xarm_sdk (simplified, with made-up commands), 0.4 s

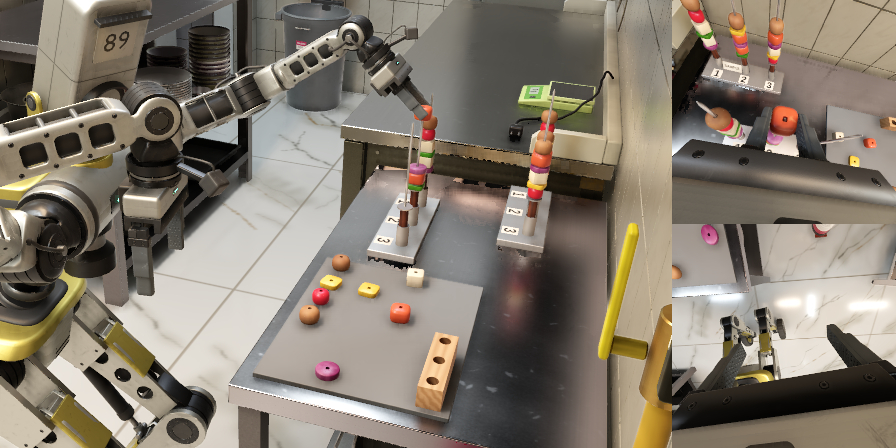R 277 -293 276, 0 0 -100, 0 -100 0, 110. L 595 406 280, 73 -12 -68, -16 -99 0, 33. Base. Camera 603 -1158 812, -10 88 -46, 99 14 5
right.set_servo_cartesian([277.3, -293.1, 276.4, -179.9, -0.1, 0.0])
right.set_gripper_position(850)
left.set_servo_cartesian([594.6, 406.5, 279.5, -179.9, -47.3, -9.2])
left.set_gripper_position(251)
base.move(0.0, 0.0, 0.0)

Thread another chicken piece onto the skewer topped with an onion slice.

right.set_servo_cartesian([279.2, -291.6, 276.4, -180.0, 0.0, 0.0])
left.set_servo_cartesian([596.5, 408.2, 207.8, -180.1, -45.1, -9.0])
left.set_gripper_position(208)
